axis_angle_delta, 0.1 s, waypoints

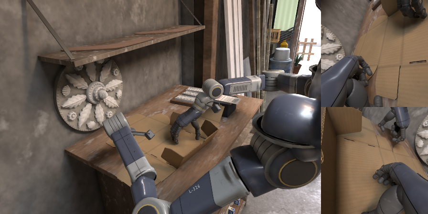R 496 -29 16, 0 1 -100, 58 82 1, 75, tips 15 0 124, 22 91 125, 4 88 124, -12 91 122, -28 93 108. L 618 187 26, 21 0 -98, -58 81 -13, 30, tips 16 -16 107, 16 -78 108, 6 -44 74, -10 -40 66, -22 -39 60. Base. Camera -6 631 559, 63 -65 -42, -73 -68 -6

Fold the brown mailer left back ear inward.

right position: -0.2 -0.4 -2.2; rotation: -0.41 0.91 -0.10 0.4; gripper: 7.1; thumb: 0.1 0.4 0.1; index: 0.0 0.1 0.0; middle: 0.0 0.2 0.1; ring: 0.0 0.0 0.0; little: 0.0 0.0 0.0
left position: 0.9 0.8 -3.0; rotation: 0.29 -0.35 -0.89 3.3; gripper: 3.0; thumb: 0.0 0.0 0.0; index: 0.0 -0.1 0.0; middle: 0.1 0.0 0.0; ring: 0.0 0.0 0.0; little: 0.0 0.0 0.0
base: 0.0 0.0 0.0
